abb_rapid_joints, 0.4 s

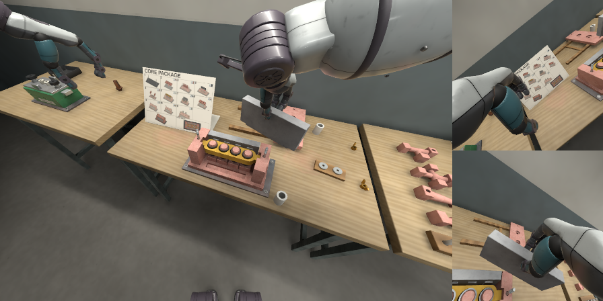R joints 145 39 -113 131 69 -102 129, 614 -148 320, 11 -10 -99, 74 -66 15, 24, tips 22 36 153, 29 80 155, 6 80 155. L joints 142 77 -104 99 103 -64 -8, 708 460 382, -1 -1 -100, -87 49 0, 69, tips 21 -13 153, 29 -103 155, 6 -103 155. Torso joints 446. Base. Head 0 51. Camera 210 -1 615, 63 0 -78, 0 -100 0
T_ROB_R: MoveAbsJ [145.3,38.7,-113.1,131.0,69.2,-102.0,128.9], vmax, fine, tool0;
T_ROB_R: g_MoveTo 24.2;
T_ROB_R: Set_thumb [21.5,35.7,153.2];
T_ROB_R: Set_index [29.4,80.2,154.7];
T_ROB_R: Set_middle [5.5,80.4,154.6];
T_ROB_L: MoveAbsJ [141.9,76.8,-103.5,99.0,102.9,-63.7,-8.0], vmax, fine, tool0;
T_ROB_L: g_MoveTo 69.4;
T_ROB_L: Set_thumb [21.1,-13.2,152.9];
T_ROB_L: Set_index [29.4,-103.0,154.8];
T_ROB_L: Set_middle [5.9,-103.0,154.5];
Set_torso [445.7];
Set_base [0.0,0.0,0.0];
Set_head [0.0,51.1];

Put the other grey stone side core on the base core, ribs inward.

T_ROB_R: MoveAbsJ [144.2,29.2,-108.9,133.3,69.0,-98.7,128.5], vmax, fine, tool0;
T_ROB_R: g_MoveTo 9.2;
T_ROB_R: Set_thumb [24.4,64.3,143.2];
T_ROB_R: Set_index [29.1,61.3,148.6];
T_ROB_R: Set_middle [6.6,69.7,150.5];
T_ROB_L: MoveAbsJ [142.0,76.9,-103.4,99.1,102.9,-63.7,-8.0], vmax, fine, tool0;
T_ROB_L: g_MoveTo 69.3;
T_ROB_L: Set_thumb [21.2,-12.6,152.9];
T_ROB_L: Set_index [29.4,-102.8,154.8];
T_ROB_L: Set_middle [6.1,-102.9,154.5];
Set_base [-0.1,-0.1,0.0];
